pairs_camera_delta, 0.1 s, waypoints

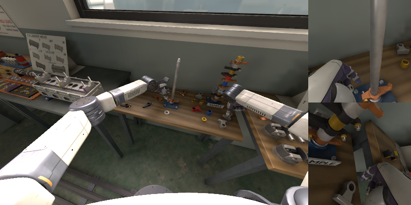R 506 65 674, 15 83 54, 83 -40 38, 45, tips 15 6 125, 15 88 125, 6 43 74, -10 40 66, -22 39 60. L 100 -47 746, 48 70 53, -28 69 -67, 24, tips 15 -20 125, 15 -74 125, 6 -43 74, -10 -40 66, -21 -40 59. Base. Head -4 46. Camera 583, 0 -69 -72

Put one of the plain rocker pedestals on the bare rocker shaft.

R: position x=+5 y=+10 z=+18 rotation rx=+0.5 ry=+0.0 rz=+0.1 grip=+1 thumb thumb_x=+0 thumb_y=+0 thumb_z=+0 index index_x=+0 index_y=+1 index_z=+1 middle middle_x=+0 middle_y=+0 middle_z=+0 ring ring_x=+0 ring_y=+0 ring_z=+0 little little_x=+0 little_y=+0 little_z=+0 | L: position x=+0 y=+0 z=+1 grip=+1 thumb thumb_x=-1 thumb_y=+1 thumb_z=-1 index index_x=+0 index_y=+1 index_z=+0 middle middle_x=+0 middle_y=+0 middle_z=+0 little little_x=+0 little_y=+0 little_z=+0 | base forward=+0 left=+0 turn_left=+0.0 | head pan=+1.0 tilt=-0.4
